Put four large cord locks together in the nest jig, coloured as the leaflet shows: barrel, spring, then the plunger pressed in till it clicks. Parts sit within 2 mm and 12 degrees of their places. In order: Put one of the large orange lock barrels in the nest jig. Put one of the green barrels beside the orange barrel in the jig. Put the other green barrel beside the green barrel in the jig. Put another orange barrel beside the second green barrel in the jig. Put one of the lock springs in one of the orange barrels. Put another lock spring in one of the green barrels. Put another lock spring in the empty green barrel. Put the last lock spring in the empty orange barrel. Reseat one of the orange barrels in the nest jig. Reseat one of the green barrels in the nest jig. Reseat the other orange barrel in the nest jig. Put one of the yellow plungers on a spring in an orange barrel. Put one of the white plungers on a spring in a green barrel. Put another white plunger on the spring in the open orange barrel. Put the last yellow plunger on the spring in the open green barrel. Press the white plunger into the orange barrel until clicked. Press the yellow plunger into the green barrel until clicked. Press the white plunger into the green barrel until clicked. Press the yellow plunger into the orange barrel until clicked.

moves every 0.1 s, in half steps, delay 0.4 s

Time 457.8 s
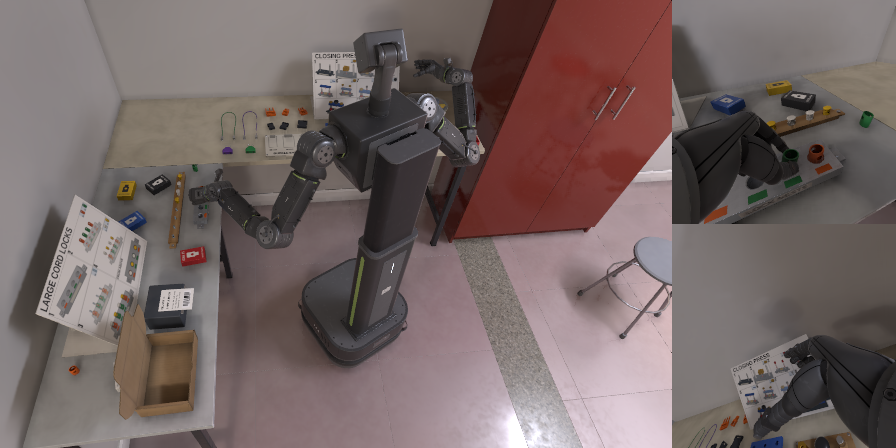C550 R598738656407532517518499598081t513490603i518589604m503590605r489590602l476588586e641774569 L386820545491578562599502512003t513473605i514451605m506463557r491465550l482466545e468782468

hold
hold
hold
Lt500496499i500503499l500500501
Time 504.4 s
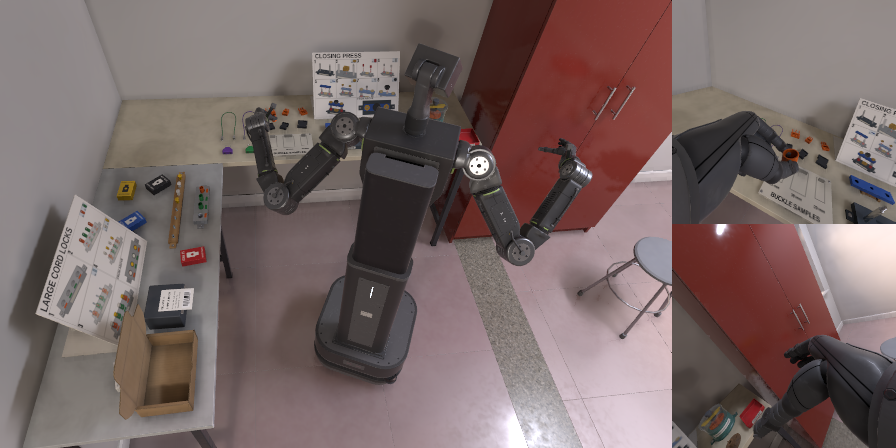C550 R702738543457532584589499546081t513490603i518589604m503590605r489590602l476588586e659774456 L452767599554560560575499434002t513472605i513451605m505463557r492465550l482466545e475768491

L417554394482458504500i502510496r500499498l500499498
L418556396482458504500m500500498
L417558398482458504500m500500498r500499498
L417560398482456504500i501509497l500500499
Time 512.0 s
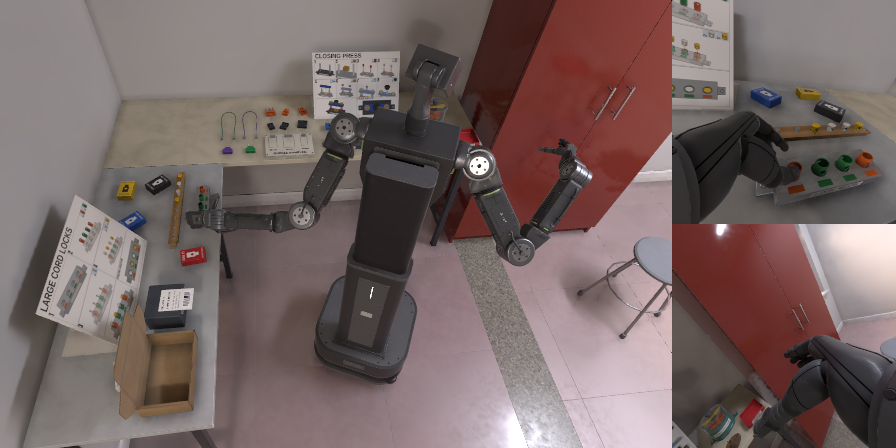C550 R702738543457532584589499546081t513490603i518589604m503590605r489590602l476588586e659774456 L387815519484565574597496524011t512477605i513442605m505463562r492466556l482467550e489773484

L439550432486464492500t500496499i500504499m500500499r499500500l500499500
L454556453490474495500t499504501i499498501m500500501r500500501l500500501
L474550474493484497500t500503501
L489534490t500504501
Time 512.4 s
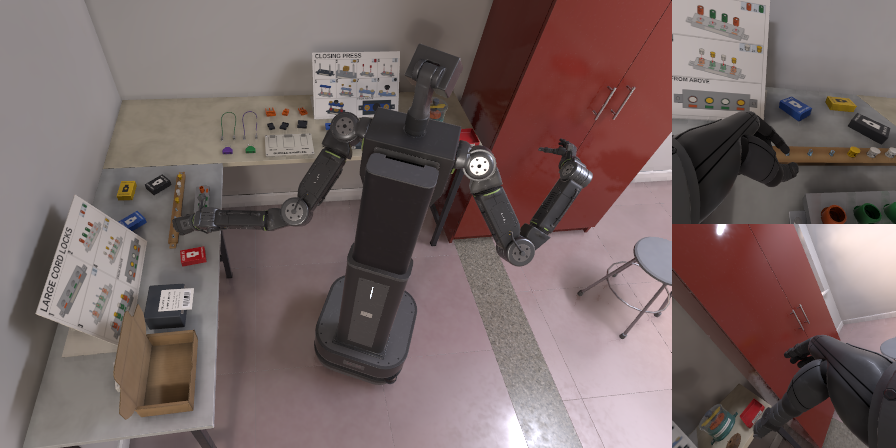C550 R702738543457532584589499546081t513490603i518589604m503590605r489590602l476588586e659774456 L376815505474571566590494542003t513471603i513448604m505463561r492466555l482467549e482768484

L496522498
hold
hold
hold
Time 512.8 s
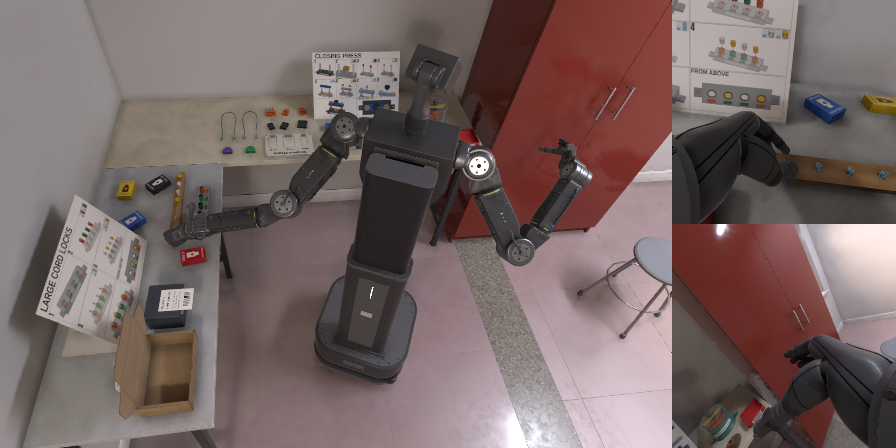C550 R702738543457532584589499546081t513490603i518589604m503590605r489590602l476588586e659774456 L370823499468574560585494553007t513475605i513446605m506463562r492466555l482467550e475767491

hold
hold
L500500500498500501500
L501498497
hold
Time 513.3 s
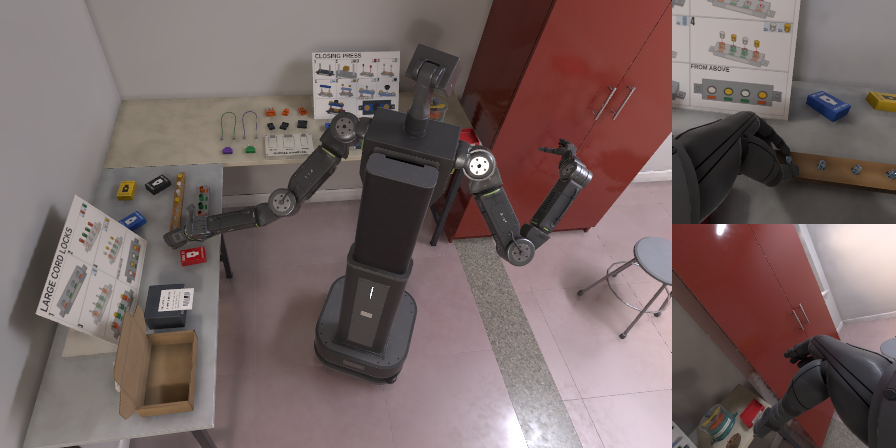C550 R702738543457532584589499546081t513490603i518589604m503590605r489590602l476588586e659774456 L369824498468574559585494553008t513475605i513446605m506463562r492466555l482467550e474768492

hold
hold
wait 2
L501500502
L501502502
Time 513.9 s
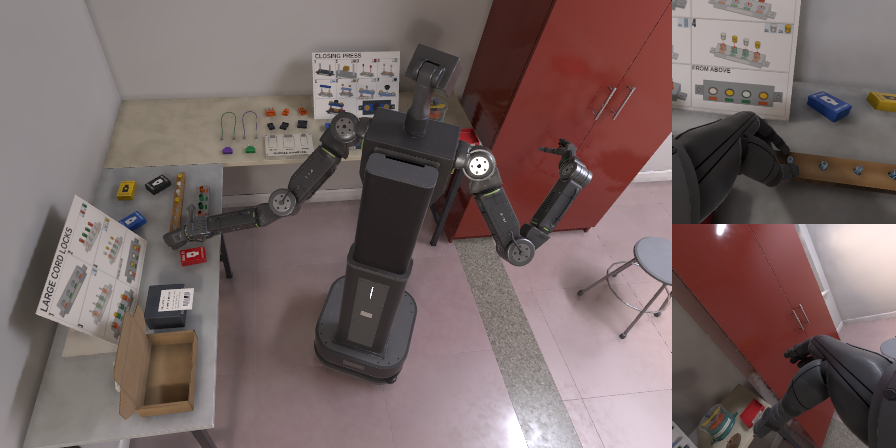C550 R702738543457532584589499546081t513490603i518589604m503590605r489590602l476588586e659774456 L370824498468574559585495553008t513475605i513446605m506463562r492466555l482467550e474767492

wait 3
Lt500497500i500502500
Lt500494500i500504500
hold
Li501505500
Lt500497499i500503499
Lt500494498i501506498m500500498r500500498l500500498
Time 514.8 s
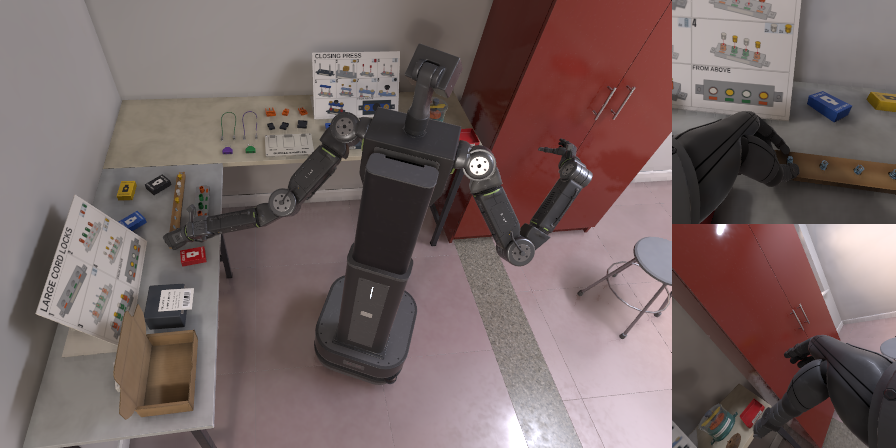C550 R702738543457532584589499546081t513490603i518589604m503590605r489590602l476588586e659774456 L370824498468574559585495553007t513474605i513446605m506463562r492466555l482467550e474768492

Lm500500497
Lt500496499i500503499r500500497l501500498
Lm500500497l501500498
Lr500500498
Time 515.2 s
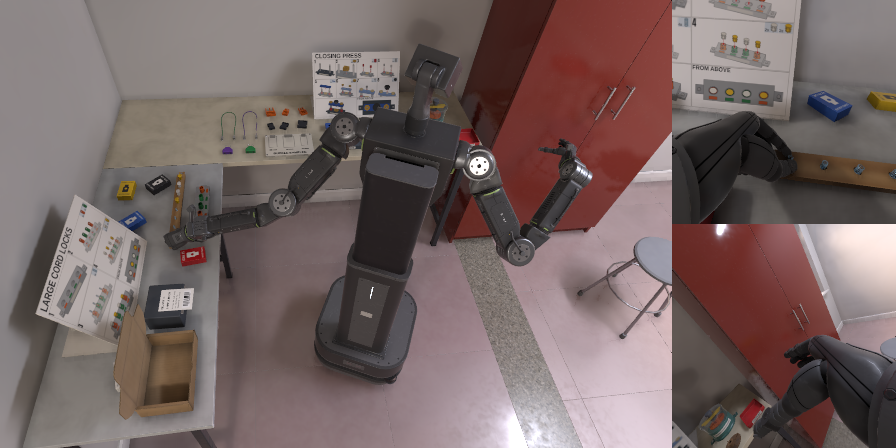C550 R702738543457532584589499546081t513490603i518589604m503590605r489590602l476588586e659774456 L370824498468574559585495553000t513469604i513452605m506463562r492466555l482467550e474768492

Lr500499498
hold
hold
L501496502
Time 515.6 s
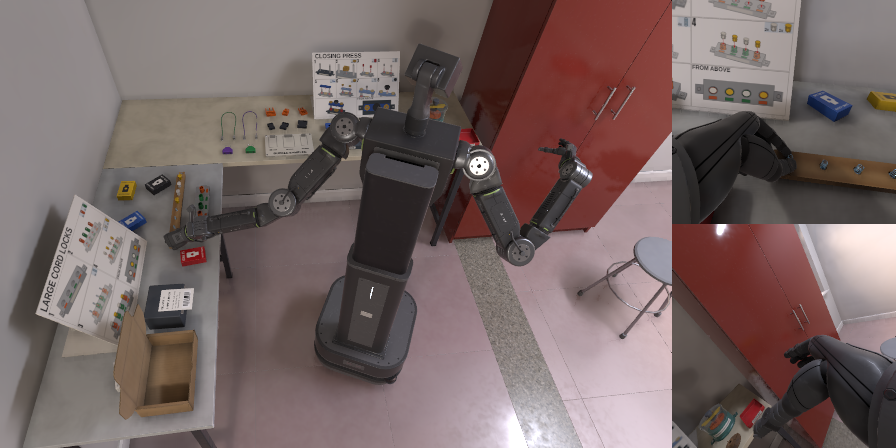C550 R702738543457532584589499546081t513490603i518589604m503590605r489590602l476588586e659774456 L370824498468574559585495553000t513468604i513452605m506463558r492466552l482467547e474768492

L501492502
L501488502
L502484503
L505478516
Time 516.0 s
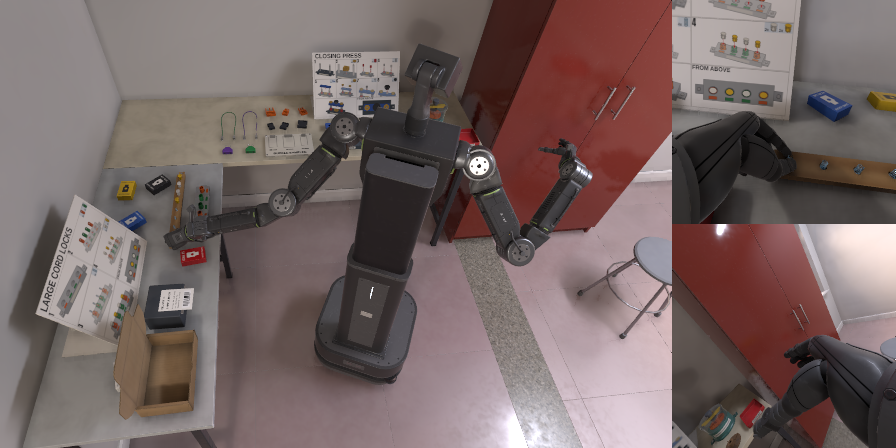C550 R702738543457532584589499546081t513490603i518589604m503590605r489590602l476588586e659774456 L370824498468574559585495553000t513468604i513452605m506463558r492465551l482467547e474768492

L509474532500502500500
L516472563499506503500
L524472591499508503500
L531472613499512503500
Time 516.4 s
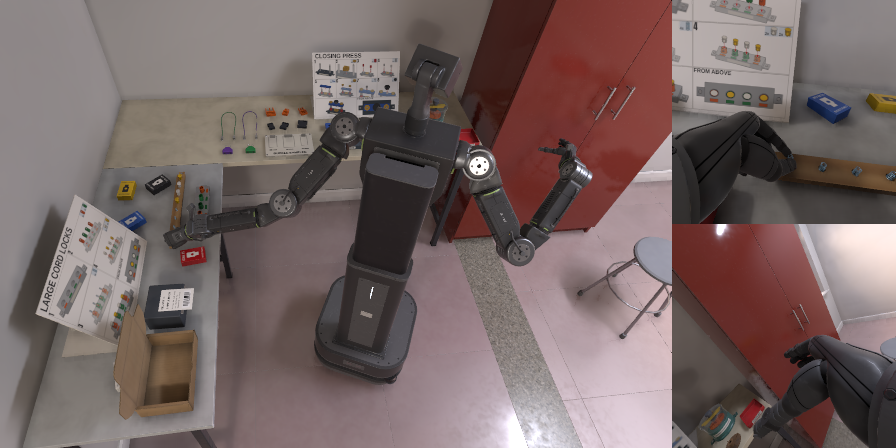C550 R702738543457532584589499546081t513490603i518589604m503590605r489590602l476588586e659774456 L370822498468574558585495553000t512468604i513452605m506463558r492465551l482467547e475767491

L534474622499512503500t501496499i500504499m500500499l500499499
L534478625498512504500r500500499
L535482627498512504500m500500498
L534486625499514503500i501504499l500500499
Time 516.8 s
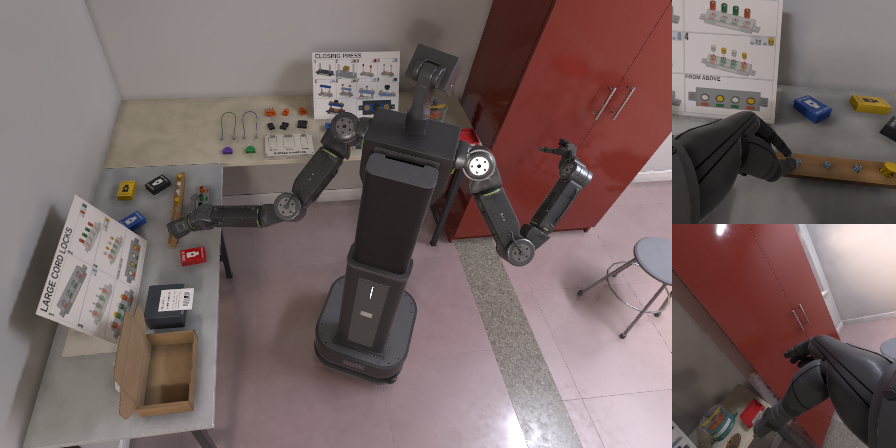C550 R702738543457532584589499546081t513490603i518589604m503590605r489590602l476588586e659774456 L372818508469574559586496551000t512468604i513452605m506463558r492465551l482467547e478768488

L534488625499514503500
L534492625499514503500
L532496622499512503500
L527502599
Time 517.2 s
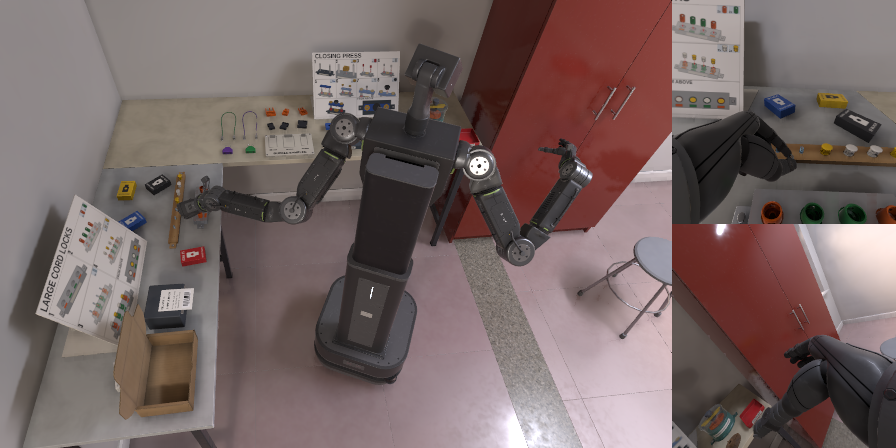C550 R702738543457532584589499546081t513490603i518589604m503590605r489590602l476588586e659774456 L379814531472575560590498544000t513468604i513452605m506463556r492465550l482466546e484776492

L519506571501504502500
L511508540
L504508518
hold
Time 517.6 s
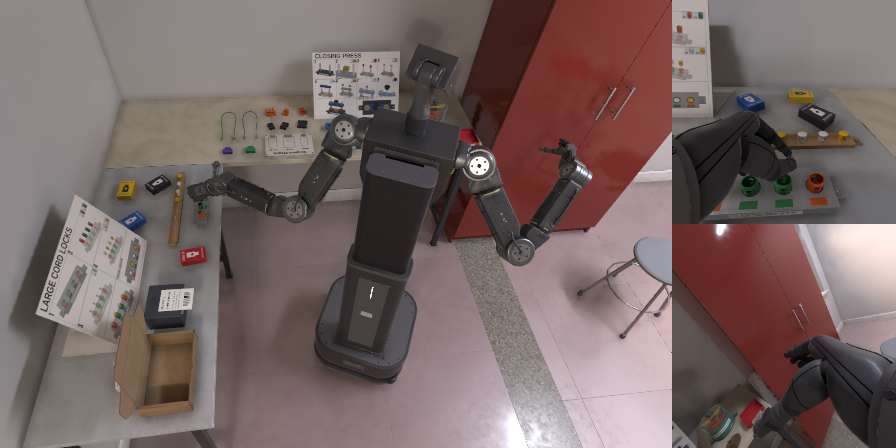C550 R702738543457532584589499546081t513490603i518589604m503590605r489590602l476588586e659774456 L384813549474575561592500539000t513468604i514452605m506463556r492466550l482466545e485780498

L501502502
hold
hold
hold
